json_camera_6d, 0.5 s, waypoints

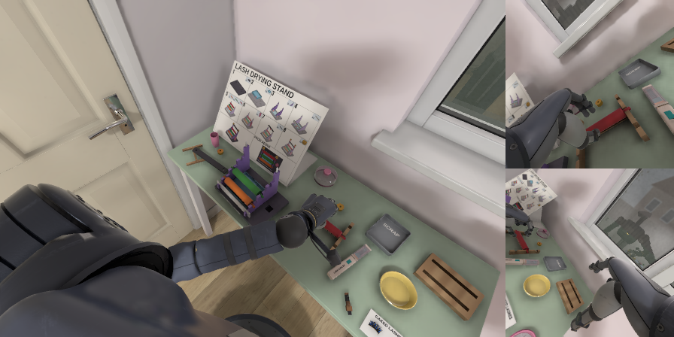R 454 279 384, 8 32 94, 21 -93 30, 96, tips 15 -12 123, 24 105 125, 7 107 126, -10 40 65, -21 39 60. L 213 150 702, 25 40 88, -66 73 -15, 31, tips 15 -24 124, 24 -70 126, 6 -70 125, -10 -40 66, -21 -39 60. Base. Head 33 51. Camera 703, 0 -62 -78
{"right": {"position": [0.454, 0.279, 0.384], "rotation": [-0.974, -0.176, 0.140, 0.211, -0.930, 0.302], "gripper": 0.096, "thumb": [0.015, -0.012, 0.123], "index": [0.024, 0.105, 0.125], "middle": [0.007, 0.107, 0.126], "ring": [-0.010, 0.040, 0.065], "little": [-0.021, 0.039, 0.060]}, "left": {"position": [0.213, 0.150, 0.702], "rotation": [0.705, 0.550, -0.448, -0.665, 0.732, -0.147], "gripper": 0.031, "thumb": [0.015, -0.024, 0.124], "index": [0.024, -0.070, 0.126], "middle": [0.006, -0.070, 0.125], "ring": [-0.010, -0.040, 0.066], "little": [-0.021, -0.039, 0.060]}, "base": [0.000, 0.000, 0.000], "head": [0.575, 0.898]}

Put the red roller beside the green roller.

{"right": {"position": [0.454, 0.279, 0.384], "rotation": [-0.974, -0.176, 0.140, 0.211, -0.930, 0.302], "gripper": 0.096, "thumb": [0.015, -0.012, 0.123], "index": [0.024, 0.106, 0.124], "middle": [0.007, 0.107, 0.126], "ring": [-0.010, 0.040, 0.065], "little": [-0.021, 0.039, 0.059]}, "left": {"position": [0.221, 0.165, 0.738], "rotation": [0.705, 0.554, -0.443, -0.665, 0.733, -0.141], "gripper": 0.031, "thumb": [0.015, -0.024, 0.124], "index": [0.024, -0.070, 0.126], "middle": [0.006, -0.070, 0.125], "ring": [-0.010, -0.040, 0.066], "little": [-0.021, -0.039, 0.060]}, "base": [0.000, 0.000, 0.000], "head": [0.572, 0.899]}
